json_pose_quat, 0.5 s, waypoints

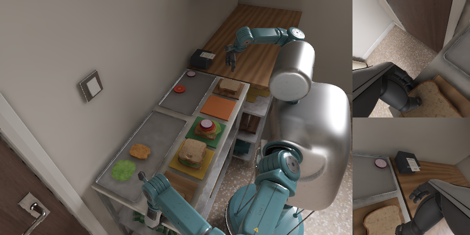R 441 -397 138, -6 16 -99, 54 -82 -17, 67, tips 15 6 124, 21 88 125, 4 88 125. L 428 453 25, -5 -53 -85, -7 -84 53, 23, tips 15 -28 124, 21 -65 126, 4 -66 125. Base. Camera 198 718 864, 34 -62 -71, -90 -44 -4
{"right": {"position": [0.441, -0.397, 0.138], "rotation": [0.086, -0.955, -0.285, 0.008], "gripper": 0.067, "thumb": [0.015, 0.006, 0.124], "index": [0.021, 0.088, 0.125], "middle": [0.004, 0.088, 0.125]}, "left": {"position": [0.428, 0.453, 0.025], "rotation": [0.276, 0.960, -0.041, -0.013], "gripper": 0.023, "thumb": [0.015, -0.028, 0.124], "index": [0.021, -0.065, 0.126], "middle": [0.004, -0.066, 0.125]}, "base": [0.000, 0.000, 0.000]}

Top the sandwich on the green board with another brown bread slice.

{"right": {"gripper": 0.068, "thumb": [0.015, 0.005, 0.124]}, "left": {"position": [0.428, 0.447, 0.025], "rotation": [0.390, 0.920, -0.040, -0.015], "gripper": 0.000, "thumb": [0.016, -0.043, 0.121], "index": [0.020, -0.053, 0.123], "middle": [0.004, -0.058, 0.124]}}
